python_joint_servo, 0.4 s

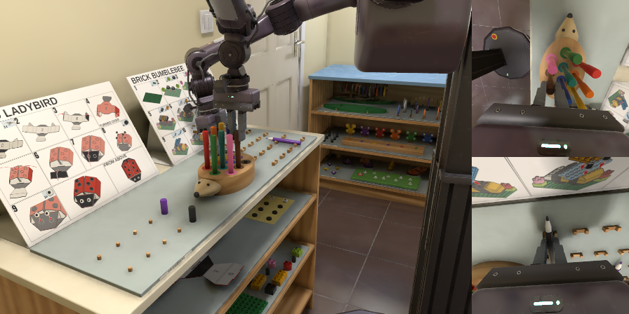R joints 74 17 -104 43 -76 11 -51, 536 -199 27, -22 4 -97, -20 -98 1, 13. L joints 98 8 -115 97 -65 5 77, 414 -14 143, 0 -1 -100, 98 -20 0, 15. Torso joints 809. Base. Camera 108 921 468, 30 -88 -36, -95 -30 -3
right.servo_j([1.286, 0.303, -1.822, 0.750, -1.321, 0.187, -0.892])
right.gripper.move(0.013)
left.servo_j([1.707, 0.137, -1.999, 1.693, -1.142, 0.082, 1.348])
left.gripper.move(0.015)
torso.move(0.809)
base.move(0.000, 0.000, 0.000)

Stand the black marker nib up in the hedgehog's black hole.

right.servo_j([1.357, 0.468, -1.825, 1.070, -1.247, 0.109, -0.787])
right.gripper.move(0.000)
left.servo_j([1.710, 0.138, -1.999, 1.708, -1.149, 0.072, 1.359])
left.gripper.move(0.026)
